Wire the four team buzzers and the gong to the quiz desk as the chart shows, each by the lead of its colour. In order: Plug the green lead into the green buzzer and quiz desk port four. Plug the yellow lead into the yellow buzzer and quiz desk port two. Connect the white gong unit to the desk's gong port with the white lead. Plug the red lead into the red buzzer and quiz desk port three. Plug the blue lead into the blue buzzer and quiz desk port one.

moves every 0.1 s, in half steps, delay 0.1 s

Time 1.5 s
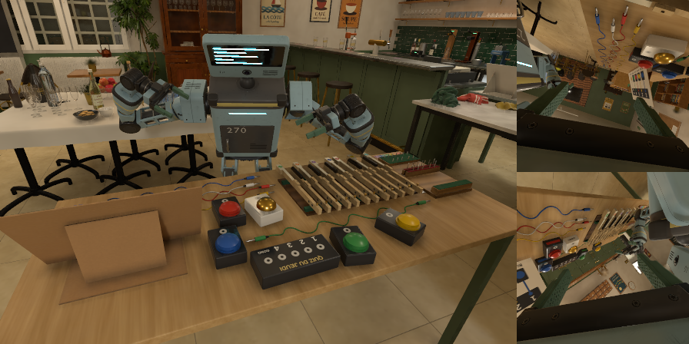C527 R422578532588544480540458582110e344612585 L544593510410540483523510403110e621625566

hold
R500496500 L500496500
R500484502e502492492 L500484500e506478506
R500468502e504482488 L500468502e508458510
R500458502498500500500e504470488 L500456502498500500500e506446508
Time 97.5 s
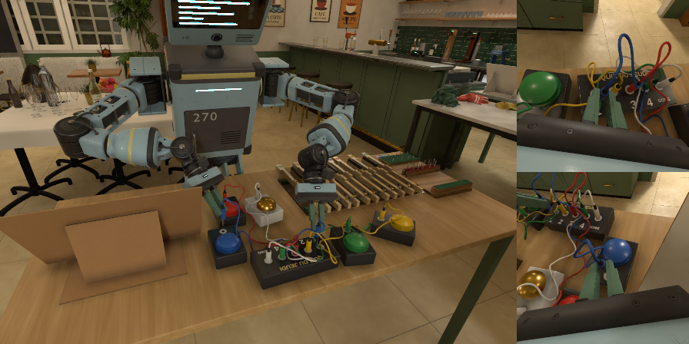C527 R476625415554569453434500424012e370578443 L543628405501569428400500498012e581568508

L482502511
L481498513e500496500
L481500513e500496500
L481500513
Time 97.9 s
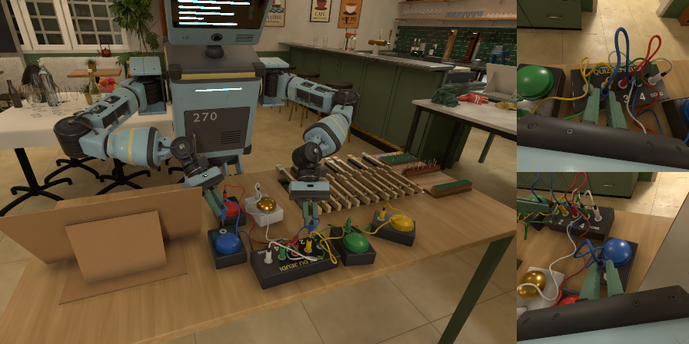C527 R476625415554569453434500424012e370578443 L538629408501570428400499498012e580568508

L484502510
hold
L502498499
L511496491
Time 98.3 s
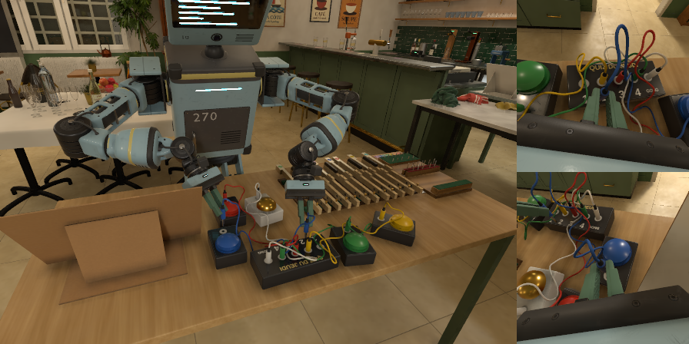C527 R476625415554569453434500424012e370578443 L536629409501570428400499499012e580568508

L521496485
L529494479
L537492475
L537490474
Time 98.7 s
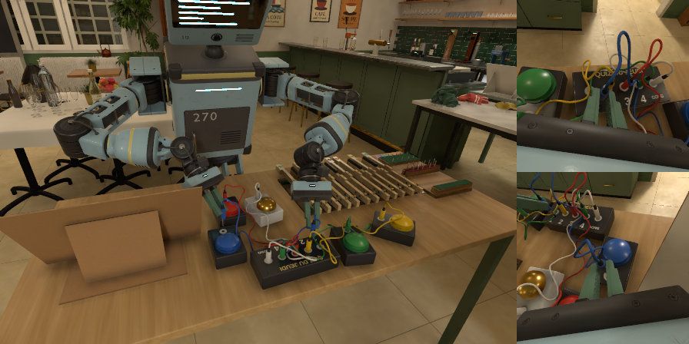C527 R476625415554569453434500424012e370578443 L541628405501570428400499498012e580568508

L529492479
hold
hold
L500500500
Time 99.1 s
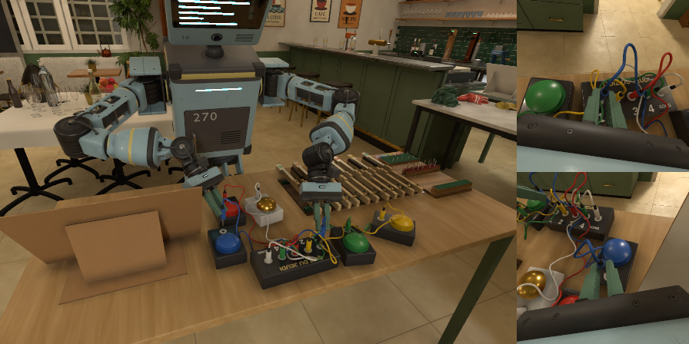C527 R476625415554569453434500424012e370578443 L546627402501570428400500499012e580566508

hold
L495502494e494494492
L484502485
L482504482
L490510491
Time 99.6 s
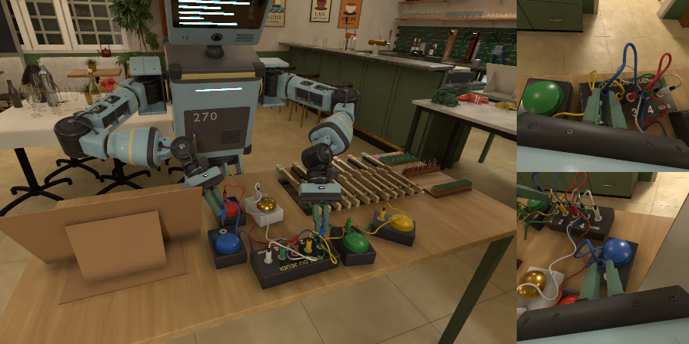C527 R476625415554569453434500424012e370578443 L545627400501570428400499499012e579566506

L499512498
L502510501
hold
L500502500
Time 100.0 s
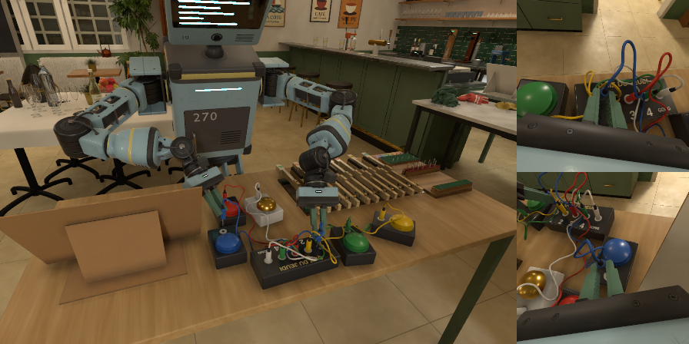C527 R476625415554569453434500424012e370578443 L544629399501570428400499498012e577567504

hold
hold
L508500502
L514500502
L520500504
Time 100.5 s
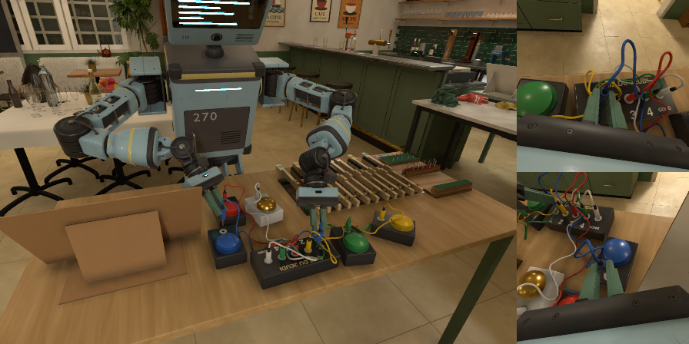C527 R476625415554569453434500424012e370578443 L544629399501570428400499499012e578568505

L521500506
L522500509
L524500509
L526506510
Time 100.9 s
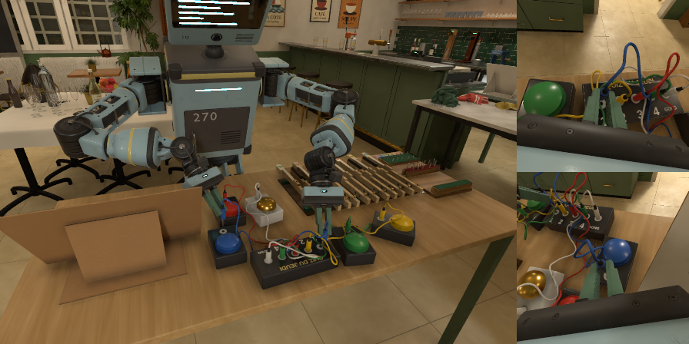C527 R476625415554569453434500424012e370578443 L548628400501569428400499499012e580567507

R500500500 L523500507
L522504509
L515500505e507492506
hold
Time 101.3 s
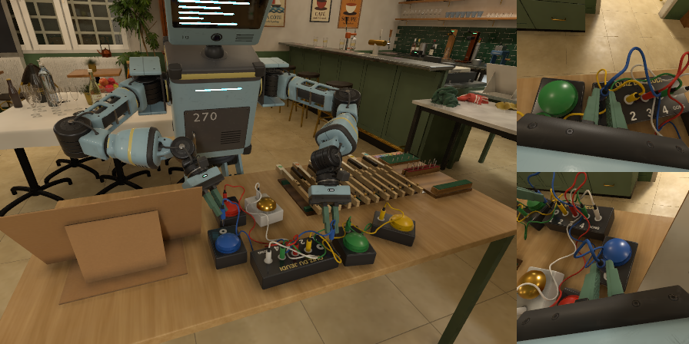C527 R476625415554569453434500424012e370578443 L553629402501570428400499499012e582567510

L501500502
hold
hold
L499490498
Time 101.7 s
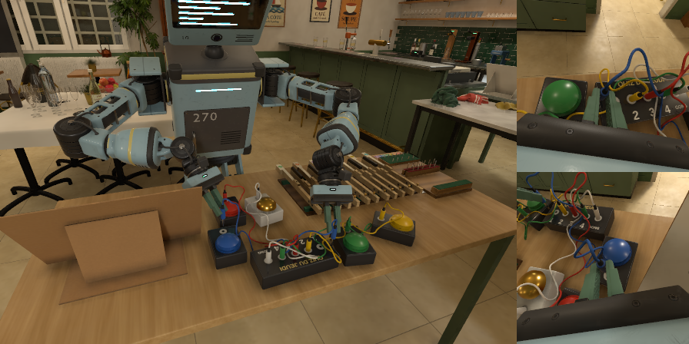C527 R476625415554569453434500424012e370579443 L554629403501570428400500498012e583566510

L497480495
L490474493
L482476490
L477486487
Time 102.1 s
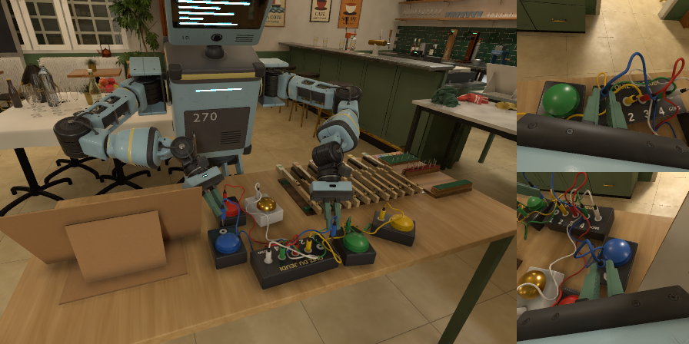C527 R476625415554569453434500424012e370578443 L553625402501570428400500498012e582565510

L475498486
L481512492
L490520497
L496524499
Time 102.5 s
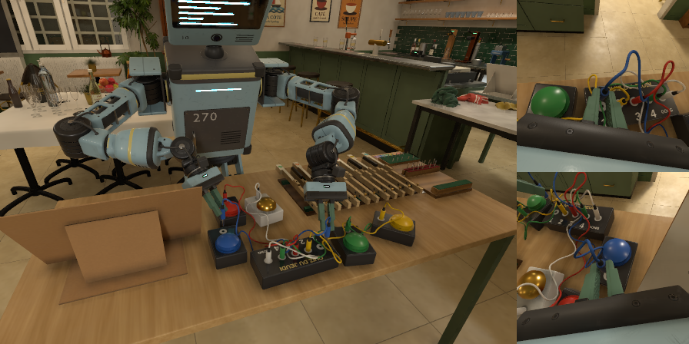C527 R476625415554569453434500424012e370579443 L548625400501570428400500498012e580565507

L500520500
L498512499
L494506498
L487502496e492496491
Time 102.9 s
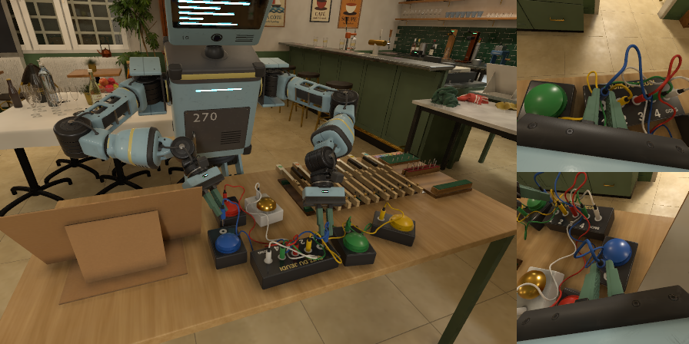C527 R476625415554569453434500424012e370578443 L548629399501569428400500498012e579568506

L483502495
L481504494
L485502495
L490500497
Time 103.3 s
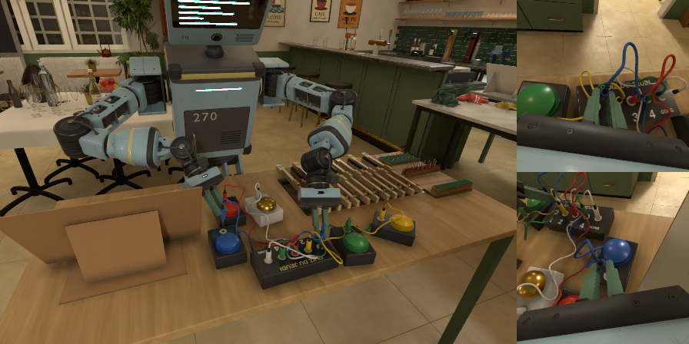C527 R476625415554569453434500424012e370578443 L544629398501570428400500498012e577567504

hold
hold
hold
L501490502
L505482506
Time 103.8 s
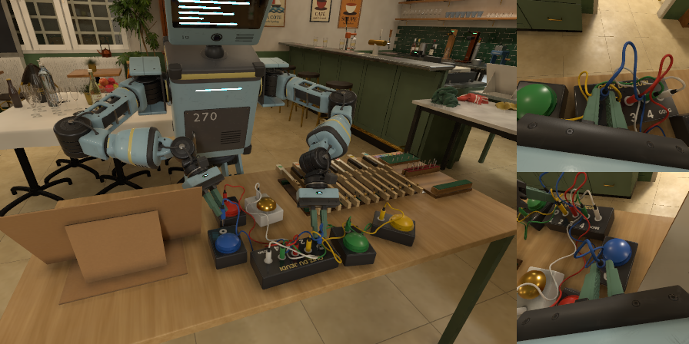C527 R476625415554569453434500424012e370578443 L544629398501570428400500498012e577567504

L512476516
L523476528
L536484542
L541500552e538490549
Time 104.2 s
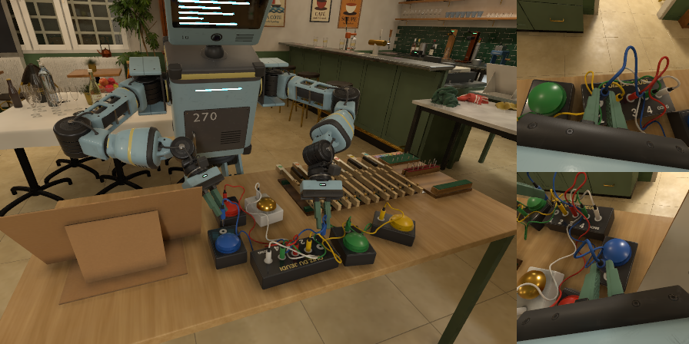C527 R476625415554569453434500424012e370578443 L547624403501569428400500498012e580565507

L536516553
L527528548
L515542534
L506548516
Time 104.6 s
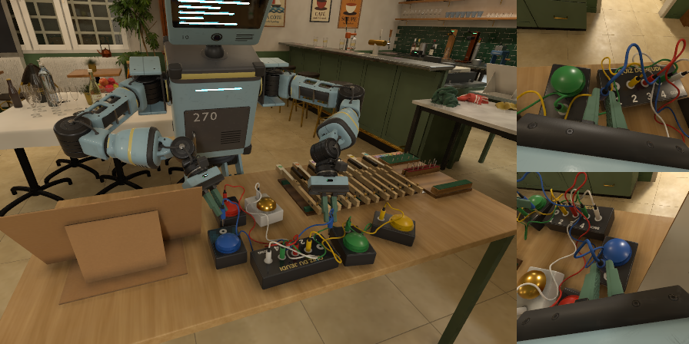C527 R476625415554569453434500424012e370578443 L555628413501570428400500498012e587565518

L500548506
L498540506
L493524517
L488508528
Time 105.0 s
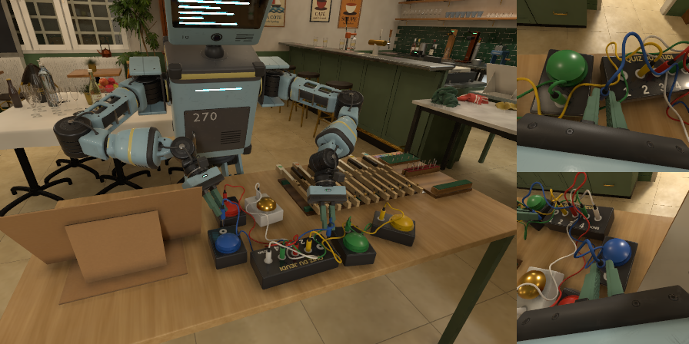C527 R476625415554569453434500424012e370578443 L554638415501570428400500499012e587571519

L479500527
L473500519
L465500504e493502488
L462502493e486502477
